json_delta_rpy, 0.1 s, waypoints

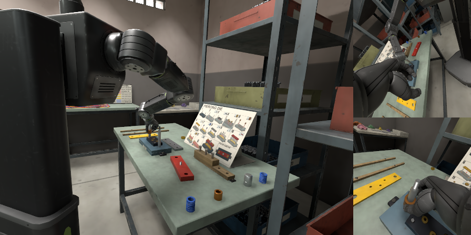R 591 3 88, 21 38 -90, 88 -47 1, 22, tips 13 22 105, 19 57 105, 6 57 105, -8 36 47, -18 35 43. L 422 261 311, 3 -1 -100, 8 100 -1, 28, tips 13 -19 104, 21 -59 106, 5 -60 106, -8 -34 56, -18 -33 50. Base. Camera -387 -474 372, 94 29 -18, 30 -95 4

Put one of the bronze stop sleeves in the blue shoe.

{"right": {"position": {"x": -0.6, "y": 0.0, "z": -36.2}, "rotation": {"roll": 0.1, "pitch": -0.2, "yaw": 0.0}, "grip": 0.10, "thumb": {"thumb_x": 0.0, "thumb_y": 10.0, "thumb_z": -3.0}, "index": {"index_x": 0.0, "index_y": -4.6, "index_z": -1.4}, "middle": {"middle_x": -0.2, "middle_y": -5.7, "middle_z": -1.9}, "ring": {"ring_x": -0.1, "ring_y": 0.2, "ring_z": -0.3}, "little": {"little_x": 0.3, "little_y": 0.0, "little_z": 0.0}}, "left": {"position": {"x": 0.1, "y": 0.1, "z": -0.1}, "thumb": {"thumb_x": -0.2, "thumb_y": 0.3, "thumb_z": 0.0}, "index": {"index_x": 0.0, "index_y": -0.1, "index_z": 0.0}, "middle": {"middle_x": 0.0, "middle_y": -0.1, "middle_z": 0.0}, "ring": {"ring_x": -0.1, "ring_y": -0.6, "ring_z": -0.8}, "little": {"little_x": 0.5, "little_y": 0.1, "little_z": -0.7}}, "base": {"forward": 0.0, "left": -0.1, "turn_left": 0.0}}
